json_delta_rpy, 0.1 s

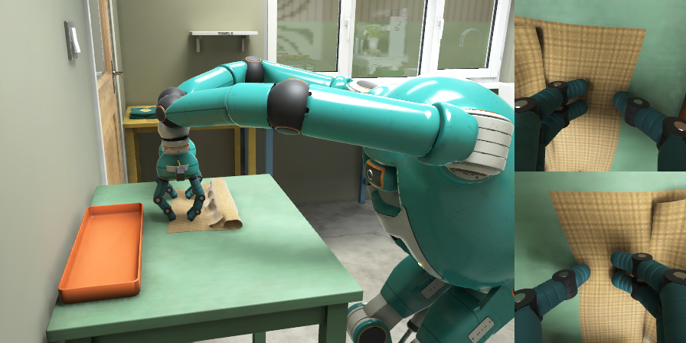R 593 -210 815, -3 -1 -100, -100 1 3, 19, tips 0 -18 143, 12 18 145, -12 18 145. L 599 -67 818, -2 -1 -100, 100 -1 -2, 24, tips 0 22 146, 12 -20 147, -12 -20 147. Base. Camera 623 912 1220, -19 -93 -30, -98 20 0

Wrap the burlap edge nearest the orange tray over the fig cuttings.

{"right": {"grip": 0.13, "thumb": {"thumb_x": 0.0, "thumb_y": -9.3, "thumb_z": 5.2}, "index": {"index_x": 0.0, "index_y": 6.0, "index_z": 3.5}, "middle": {"middle_x": 0.0, "middle_y": 6.1, "middle_z": 3.5}}, "left": {"grip": 0.12, "thumb": {"thumb_x": 0.0, "thumb_y": -1.4, "thumb_z": 0.0}, "index": {"index_x": 0.0, "index_y": 1.6, "index_z": 0.0}, "middle": {"middle_x": 0.0, "middle_y": 1.5, "middle_z": 0.0}}}
